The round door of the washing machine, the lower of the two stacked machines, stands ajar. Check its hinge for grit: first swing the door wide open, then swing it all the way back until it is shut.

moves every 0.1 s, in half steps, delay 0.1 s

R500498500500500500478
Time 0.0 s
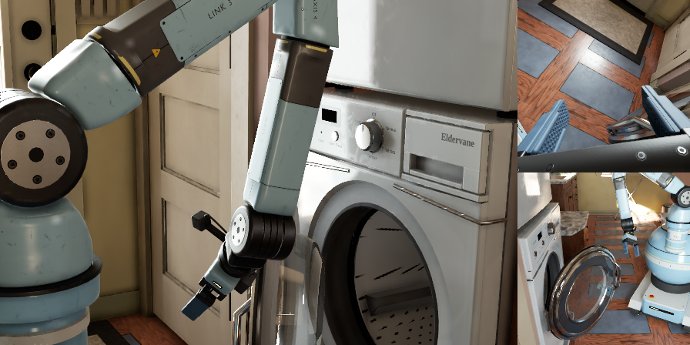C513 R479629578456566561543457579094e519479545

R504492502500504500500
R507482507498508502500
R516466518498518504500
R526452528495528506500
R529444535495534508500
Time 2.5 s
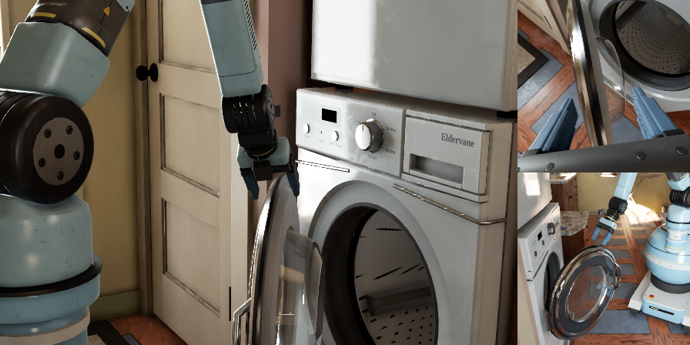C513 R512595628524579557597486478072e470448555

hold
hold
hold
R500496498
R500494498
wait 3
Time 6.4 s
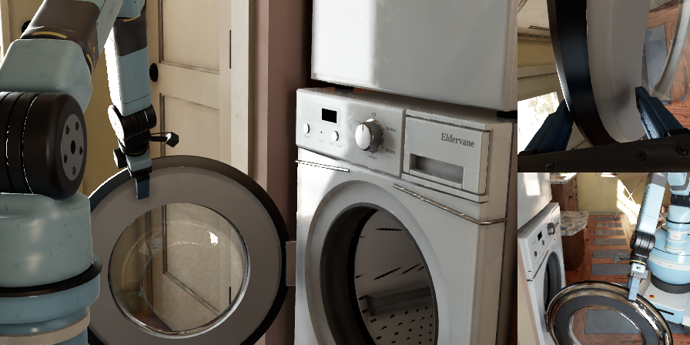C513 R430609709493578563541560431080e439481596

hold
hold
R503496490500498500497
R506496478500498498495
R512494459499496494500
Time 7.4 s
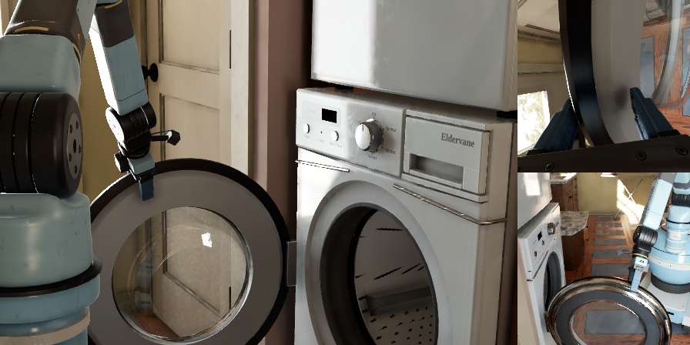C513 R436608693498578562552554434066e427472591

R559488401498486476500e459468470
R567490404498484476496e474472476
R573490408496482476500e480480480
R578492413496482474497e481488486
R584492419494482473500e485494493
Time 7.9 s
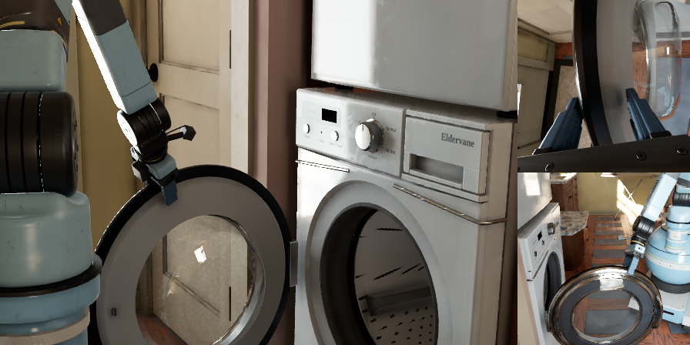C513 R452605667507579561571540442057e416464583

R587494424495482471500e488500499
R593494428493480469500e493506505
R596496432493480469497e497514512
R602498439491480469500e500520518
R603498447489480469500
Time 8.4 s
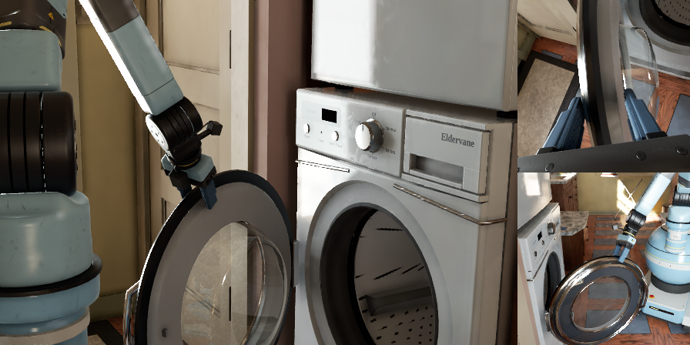C513 R475604648516579559588516454051e414464583

R605498453489480469500
R606498459487480469500
R610500466485480469500
R613500472485480470505
R617502476484480472500
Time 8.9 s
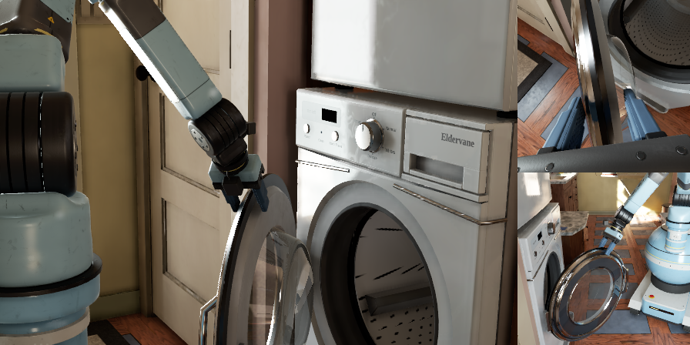C513 R503604636528579555595486472052e418471590

R616500484484480472509e537554539
R617500492486482475500e539556538
R615502498486482477500e549556535
R614504504486484481500e556552529
R606504510486484483504
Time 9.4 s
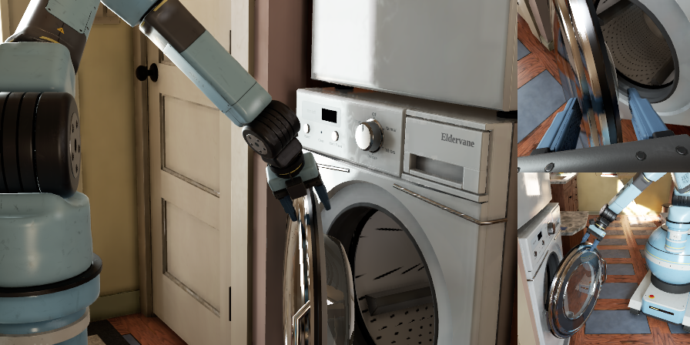C513 R533605633537579549592462492060e429484598

R589502512489486485500
R571500512493490487500
R549498510495494491500
R530494505496496496500
R510480495
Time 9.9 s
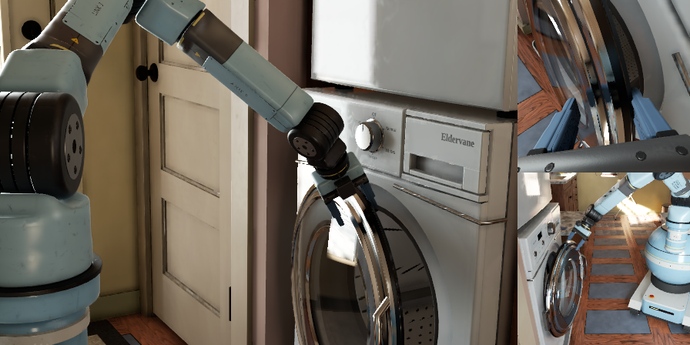C513 R555607636541579546587451507065e442494603

R497464484502500500460
R486450473506508503460e482460482
R479448464510516505460
R470468455511520507460
R464494449515522507460
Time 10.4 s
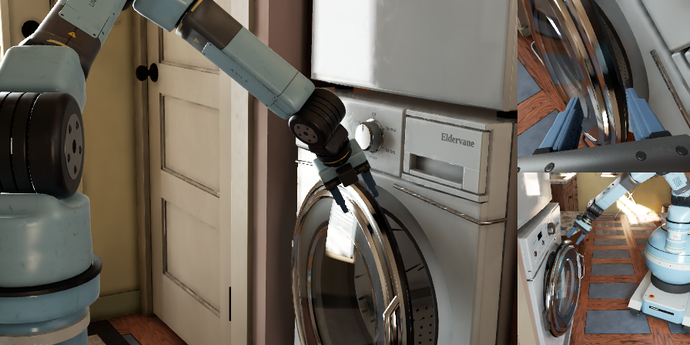C513 R554598631542578546588452501052e440486599

R459530446517526510460
R463554442519528510466
R471572443519530512500e491556529
R481580448519532512500e501568534
R492586453521532512500
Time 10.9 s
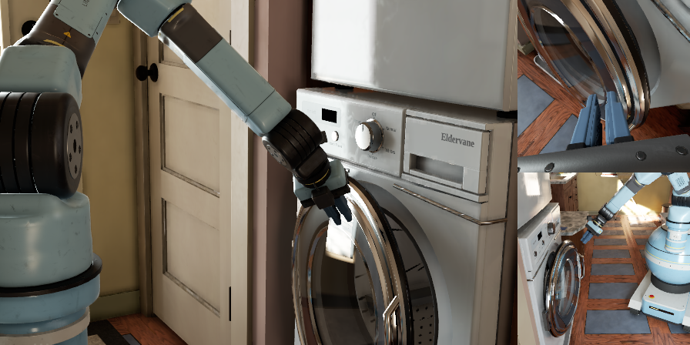C513 R545607617547574548588462473007e435489601

R502588456521532510500
R513588463519530510500
R523584470519530512500
R536568483517526510500
R543546496515522507500
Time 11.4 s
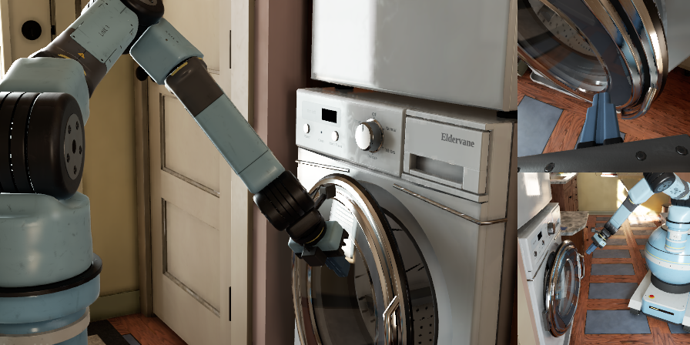C513 R546630607553571547580478444000e444508608

R544522504
R543506508504506502500
R541498512
R539496510
R537496509
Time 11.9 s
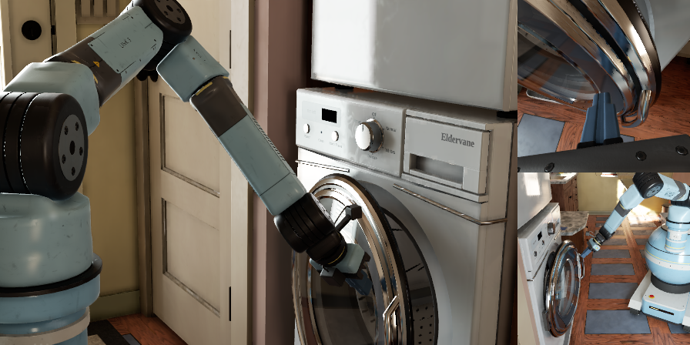C513 R557637608555569546574485434000e455514608

R537496511e524506496
R537496511e522508496
R535496511
R531496511
R529496509
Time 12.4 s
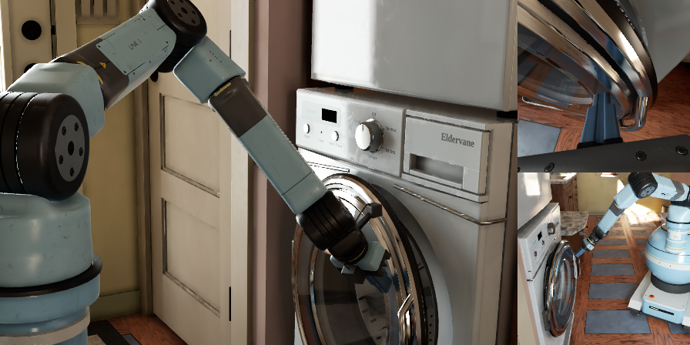C513 R567637611555569546574485434000e462515606

R527496508
R523498508
R519498508
R519498508
R519498508
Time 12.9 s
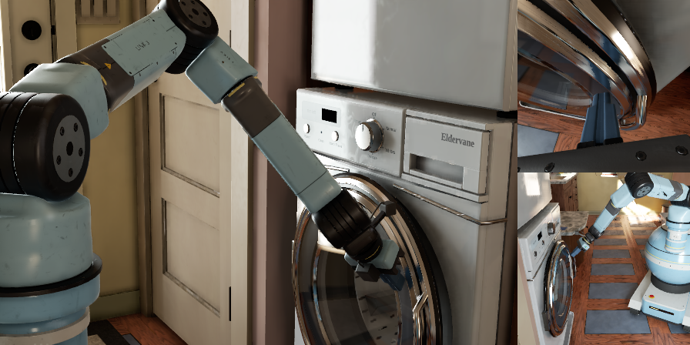C513 R573637613555569546574485434000e467515605

R521498508
R525498510
R529498513
R531498513
R535498515
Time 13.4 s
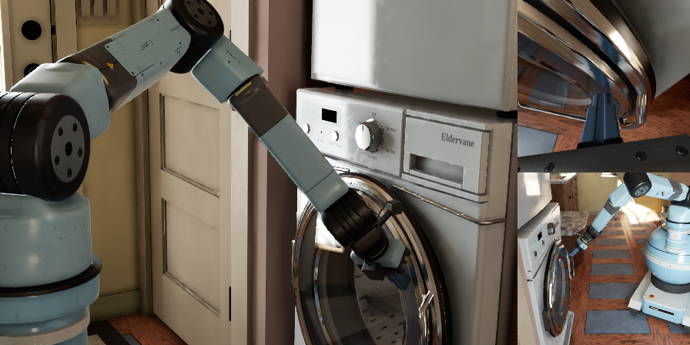C513 R576637614555570546574485434000e469515604

R535498515
R533498515
hold
R523498510
hold
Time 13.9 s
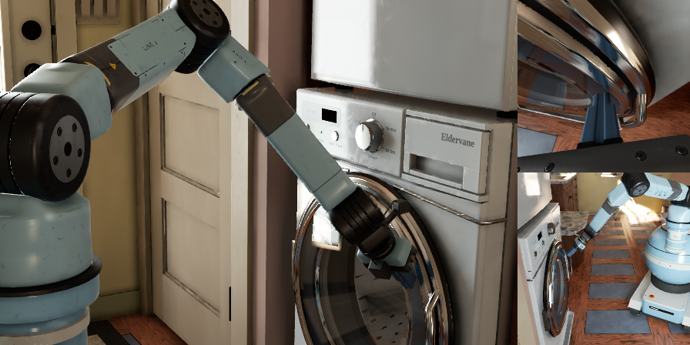C513 R579637616554570546574485435000e472515603

hold
R516498505
R506496501502500498540
R485490489502500498540
R462482473500502498540e463490511
R441470461500502498540e449478511
R434460454500500500540e449464505
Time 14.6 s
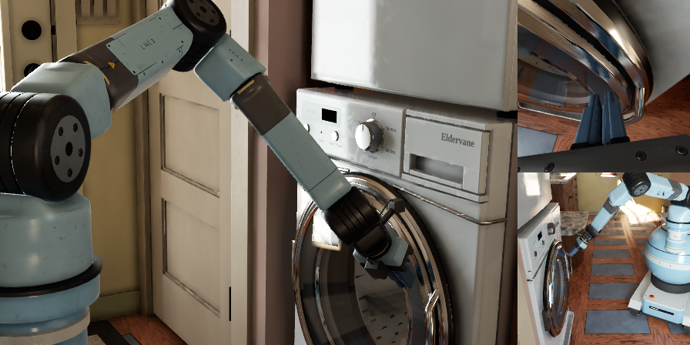C513 R575635613555570546574485434011e469514604

R434452452500500500540e454454498
R438450456500500500540e456450494
R447452459500500500540
R457456466500500500540
R470466475500500500538
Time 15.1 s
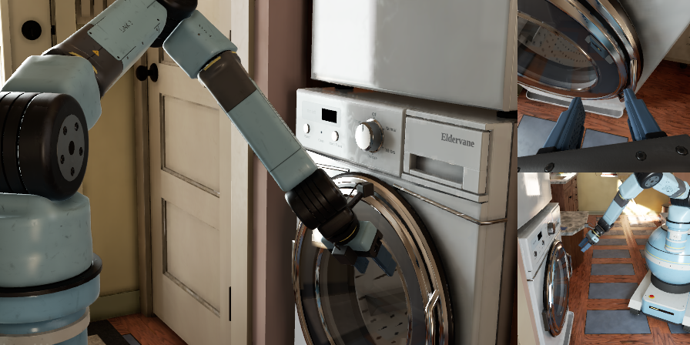C513 R559624602555569546574485434056e456502604

R481478484
R493488491
hold
R500498500
hold
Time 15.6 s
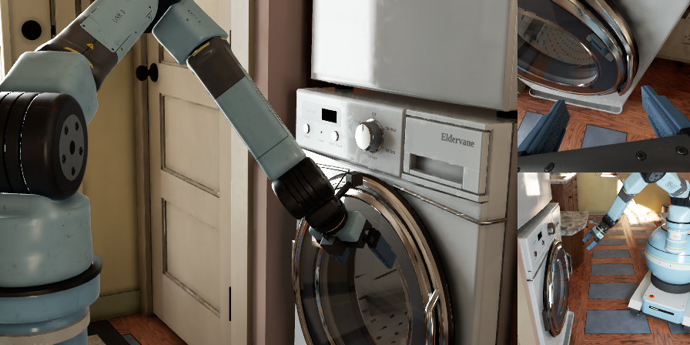C513 R555619598555569546574485434094e453497602

hold
hold
hold
hold
hold
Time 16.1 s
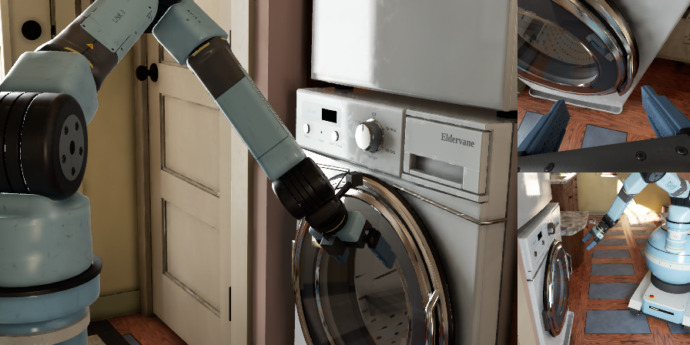C513 R555619598555569546574485434094e453497602

hold
hold
hold
hold
hold
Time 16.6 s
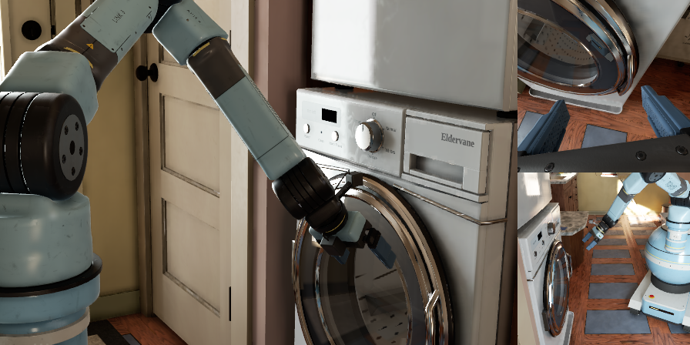C513 R555619598555569546574485434094e453497602

done
